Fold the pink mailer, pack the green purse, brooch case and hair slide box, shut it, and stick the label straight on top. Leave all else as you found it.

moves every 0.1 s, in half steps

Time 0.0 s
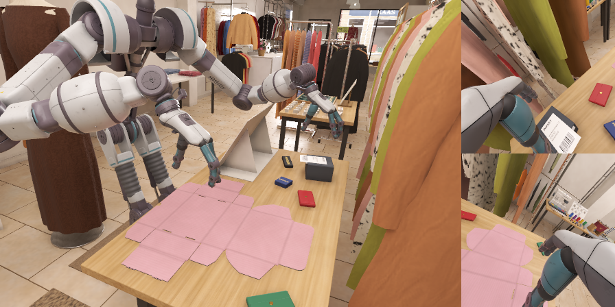C523 R480588429500600500581500442119t521486652i530630654m506630655e347562432 L601593545500600500419500558119t521513652i530370654m506370654e525581652

hold
L494474498
L487434495
L473408486
L455416479
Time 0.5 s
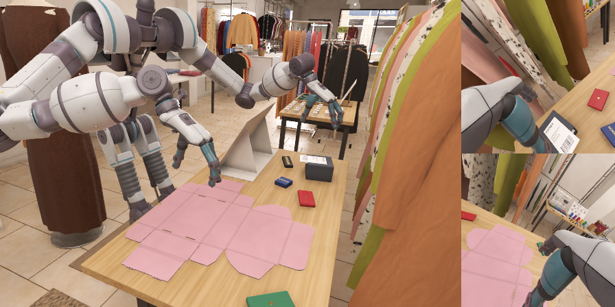C523 R480587429500600500581500442119t521486652i530630654m506630655e347562432 L597580544501600500419500558119t521513652i530370654m506370654e528579650

L435434470
L419444465
L412452462
L408456461
L408454461
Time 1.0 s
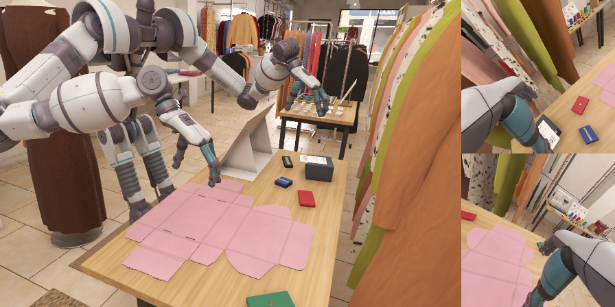C523 R480588429500600500581500442119t521486652i530630654m506630655e347562432 L576567535501600500418501558119t521514652i530370654m506370654e531578642

L408454461
L430466470
L465484485
hold
hold
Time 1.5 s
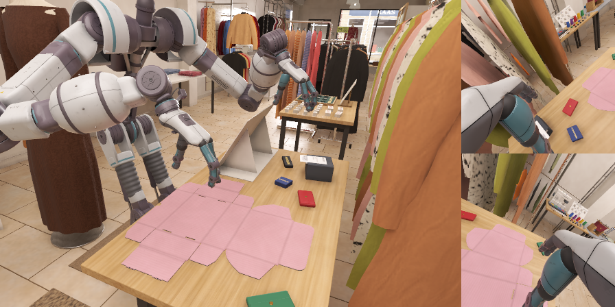C523 R480588429500600500581500442119t521486652i530630654m506630655e347562432 L565561530500600500418500558119t521514652i530370654m506370654e532578634

hold
hold
B500498501
B499495502
B498492504
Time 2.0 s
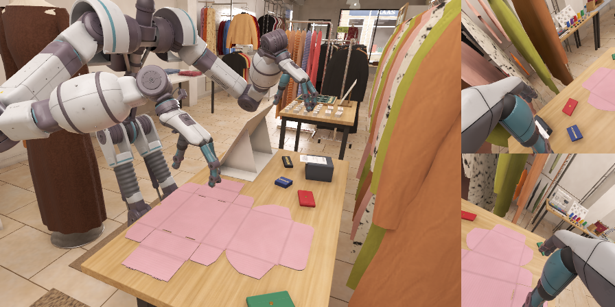C523 R480588429500600500582500442119t521486652i530630654m506630655e347562432 L565561530500600500418500558119t521514652i530370654m506370654e531578634

B496489505
B496486507
L498498499 B495482509
B495479510
B494477511
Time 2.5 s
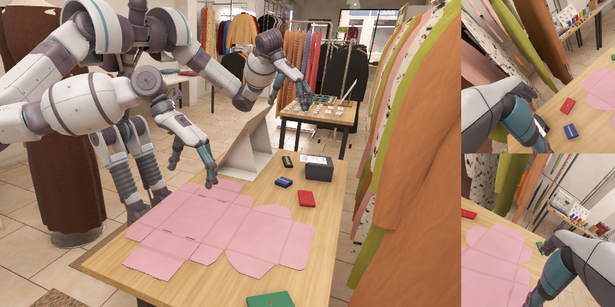C523 R478587426500600500583500444119t521486652i530630654m506630655e344562425 L560561530500600500417500556119t521514652i530370654m506370654e524578632

B493474512
B492472514
B492469516
B491467517
B491465517
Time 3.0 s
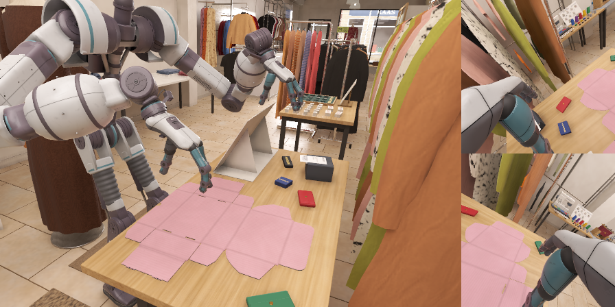C523 R474588420500600500586500449119t521486652i530630654m506630655e341562413 L550561528500600500414500551119t521514652i530370654m506370654e510578629

B490463518
B490461519
B489460519
B489459519
B489458520
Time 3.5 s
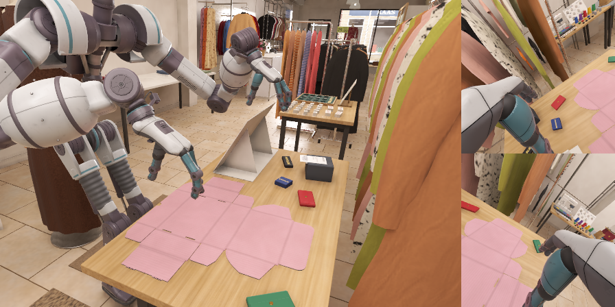C523 R469588411500600500589500455119t521486652i530630654m506630655e336562397 L537561524500600500411500545119t521514652i530370654m506370654e491578623

B489457521
B489457521
B489457521
B489458521
B489458521
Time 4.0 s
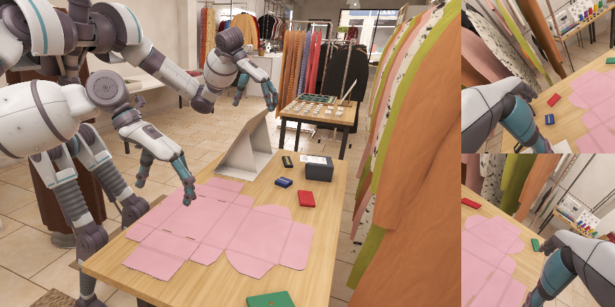C523 R465588403500600500592500461119t521486652i530630654m506630655e334562378 L526561520500600500408500539119t521514652i530370654m506370654e471578615

B489458520
B490459520
B490460519
B490462519
B490463518
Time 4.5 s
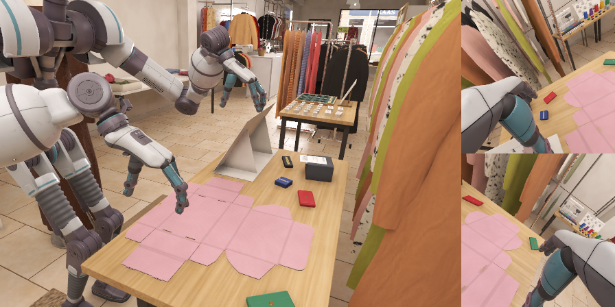C523 R461588394500600500595500468119t521486652i530630654m506630655e332562360 L513561515500600500405500532119t521514652i530370654m506370654e453578606

B491466517
B492467516
B492470515
B492472514
B493475512
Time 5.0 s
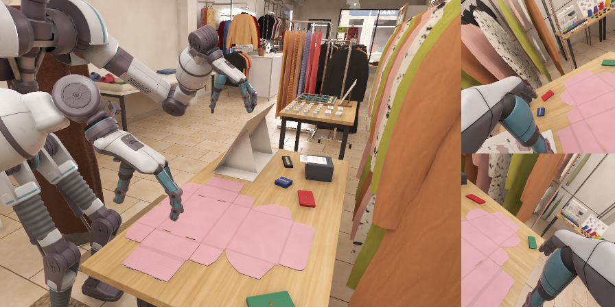C523 R458588387500600500596500473119t521486652i530630654m506630655e332562346 L504561511500600500404500527119t521514652i530370654m506370654e438578598

B494477511
B495480510
B496483508
B496487506
B497490505
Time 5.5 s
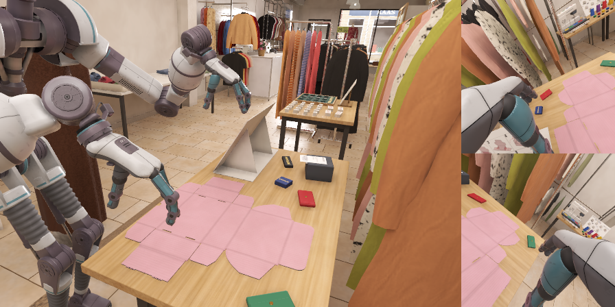C523 R457588383500600500597500476119t521486652i530630654m506630655e332562337 L499561508500600501403500524119t521514652i530370654m506370654e430578593

B498493504
B499496502
hold
hold
hold
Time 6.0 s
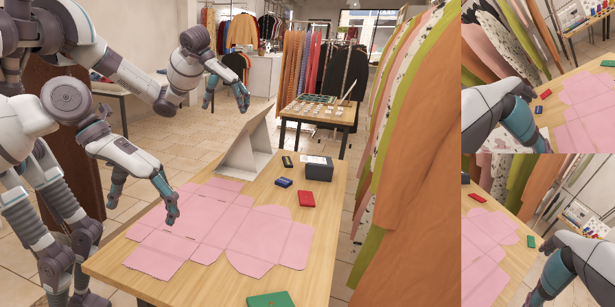C523 R457588382500600500597500477119t521486652i530630654m506630655e332562336 L498561508500600500403500523119t521514652i530370654m506370654e429578592

L500500500
hold
hold
R500508500e501494494 L500508500
R497526501501500503500e500486480 L500526500501500503500e500528496
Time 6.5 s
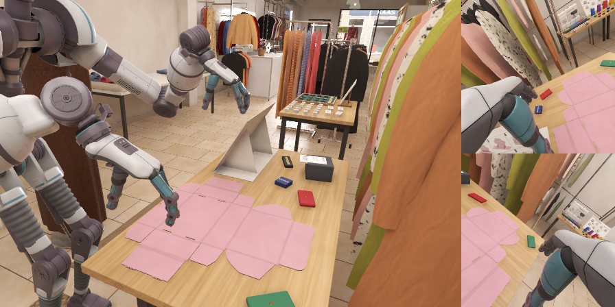C523 R457589382500600500597500477119t521486652i530630654m506630655e332561335 L498562508500600500403500523119t521514652i530370654m506370654e429579592

R497546501e503492473 L499548502e502554490
R497556501e503504473 L500558500e505568489
R500560500e503516477 L501562498e504572491
R501548498e503520482 L500548500e508562491
R502540501e506526485 L500540500e511556489
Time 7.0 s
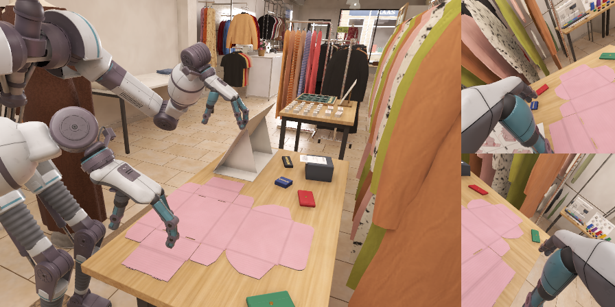C523 R456602382499600500597502476119t521486652i530630654m506630655e332563330 L498576508499600501403498523119t521514652i530370654m506370654e429594590

R500536500e505528487 L500536500e513552490
R502536501e505530489 L500538500e513552490
R503536499e504530491 L500536500e510552491
R503532499e504528491 L502530501e511548489
R501522498499500497500e504524491 L502520501499500497500e516542487
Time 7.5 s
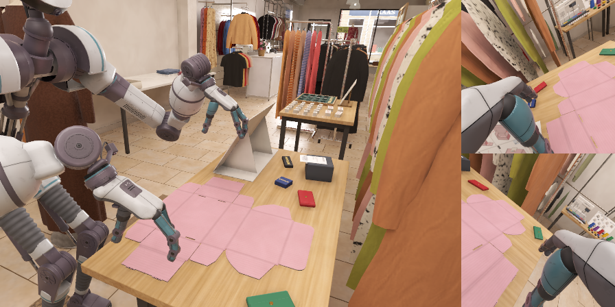C523 R457612382499600500597501476119t521486652i530630654m506630655e333570327 L498585508499600501403499523119t521514652i530370654m506370654e432607587

R502506501e503510493 L500506500e514526488
hold
hold
hold
hold
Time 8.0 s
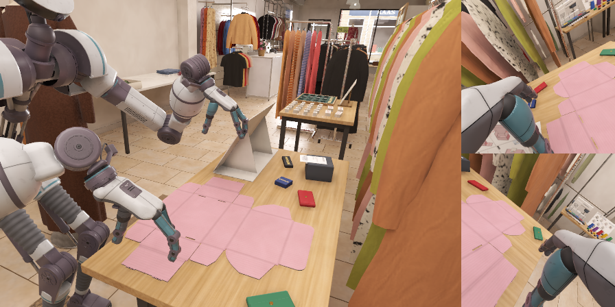C523 R457612382500600500597500476119t521486652i530630654m506630655e334572326 L498585508500600500403500523119t521514652i530370654m506370654e434610586

hold
Rm500499500
Ri497500500m500482500
Ri494500500m500450485
Ri493500499m502433457
Ri494500499m503445442
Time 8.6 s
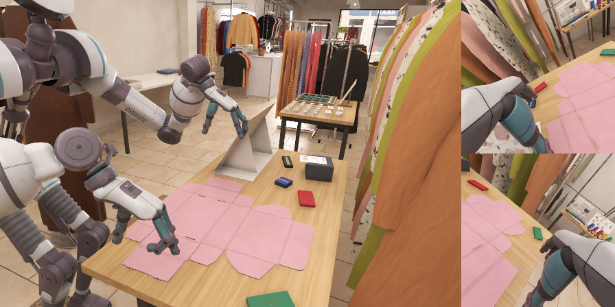C523 R457612382500600500597500476092t521486652i524629653m506569627e334572326 L498585508500600500403500523119t521514652i530370654m506370654e433611586

Rm503473454
Rm501493478
Rm500499493
hold
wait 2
R501502503502500501500
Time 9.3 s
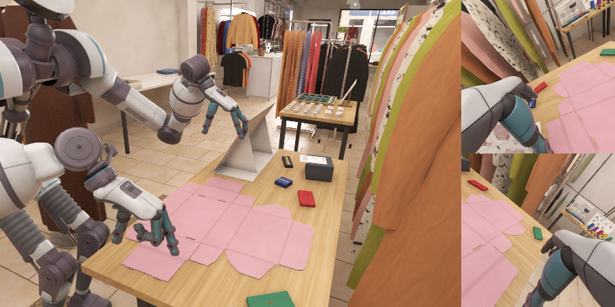C523 R457612382500600500597500476085t521486652i521629653m508555593e334572326 L498586508500600500403500523119t521514652i530370654m506370654e433611586

R503502508506502501500
R507504514513504499500
R510506522520504500500
R513506530524506499500e507506503
R517504536528508501500e510506502
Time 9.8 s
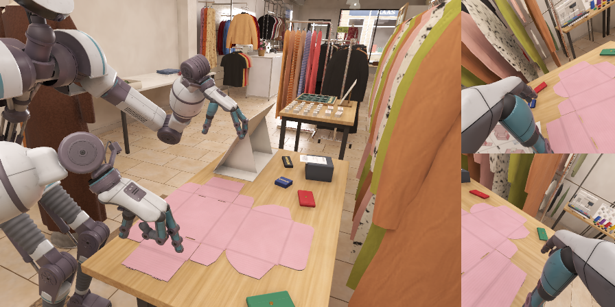C523 R459613387500599513596503474085t521486652i521629653m508555593e335574327 L498586508500600500403500523119t521514652i530370654m506370654e433611586

R519502541534510502500e511510505
R523502547540512502500e511514505
R526498550545514502500e512518507
R529492554551516502500e513522510
R532486557557518505500e513520510
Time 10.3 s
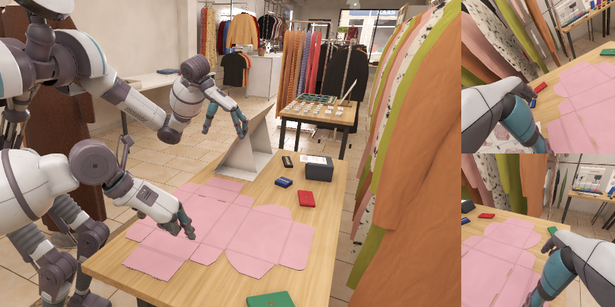C523 R465612401501589546593516467085t521486652i521629653m508555593e339577329 L498586508500600500403500523119t521514652i530370654m506370654e433611586

R537480557560520506500e516520509
R543470557566524509500e519522510
R549462554571526511500e521526513
R552452546575528513500e520526515
R558448538579532514500e519526517
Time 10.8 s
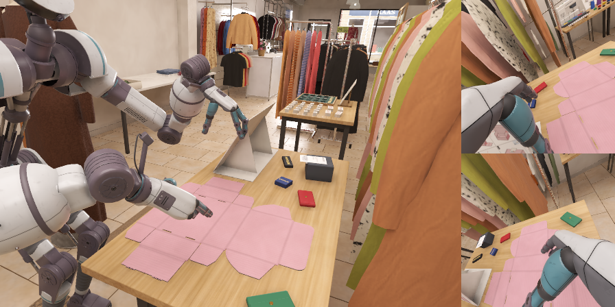C523 R478600418511543590581548467085t521486652i521629653m508555593e344583332 L498586508500600500403500523119t521514652i530370654m506370654e434611586

R563442527584534518500e521528518
R569436516588534522500e524530519
R574436501591534526500e526530520
R581436484594534529500e527530523
R584442466596536530500e527530524
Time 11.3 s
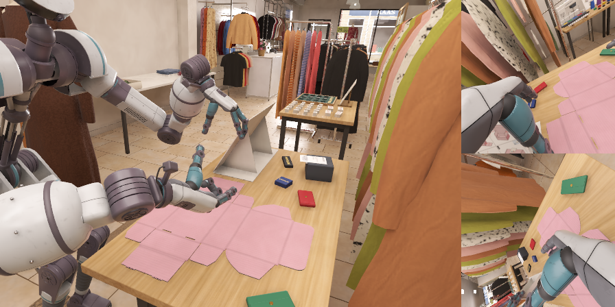C523 R498581419537474589560580498085t521486652i521629653m508555593e351590337 L498586508500600500403500523119t521514652i530370654m506370654e433611586

R587450450599536533500e528530525
R588464436602536537500e528530525
R589476423605534538500e530528526
R589490414607534539500e533524525
R586502411608532542500e535518524
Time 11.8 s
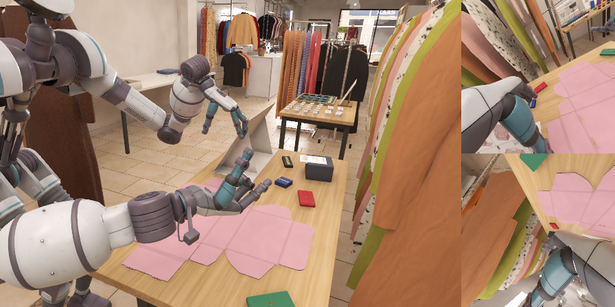C523 R522572398572437528540572557085t521486652i521629653m508555593e359597343 L498586508500600500403500523119t521514652i530370654m506370654e433611586

R583514413610530543500e539512521
R576526419612530543500
R570540428612530543500
R564550436613528542500
R558564446611528541500
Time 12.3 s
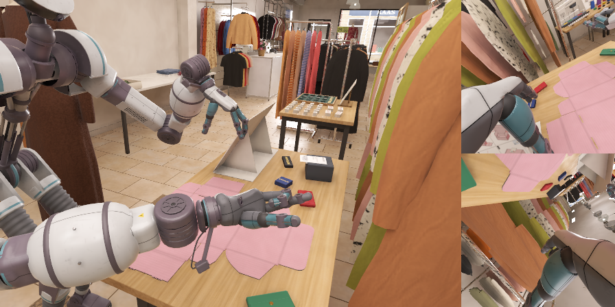C523 R541583376589477460543509590085t521486652i521629653m508555593e369599348 L498586508500600500403500523119t521514652i530370654m506370654e433611586

R548574459609528540500
R538580473606528541500e545486511
R530584487605530540500e545482511
R524584499601532539500e547480511
R521580518595534538500e551482518
